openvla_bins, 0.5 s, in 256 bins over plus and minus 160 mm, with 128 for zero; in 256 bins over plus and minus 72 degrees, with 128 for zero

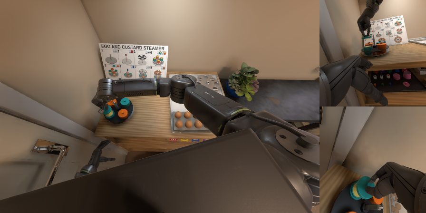R -301 7 579, 0 49 87, -96 -24 14, 4, tips 14 26 104, 15 47 106, 5 38 53, -9 36 47, -18 35 43. L -264 238 581, 48 4 88, 33 92 -22, 81, tips 13 10 103, 18 -89 104, 3 -90 105, -11 -90 102, -24 -88 86. Base. Head -15 60. Camera 631, 0 -50 -87

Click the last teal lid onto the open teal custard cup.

128 145 154 130 128 128 0 128 128 128 128 128 128 128 128 128 128 128 128 128 128 128 128 128 128 128 128 128 255 128 128 128 128 128 128 128 128 128 128 128 128 128 128 128 128 128 128 128 128
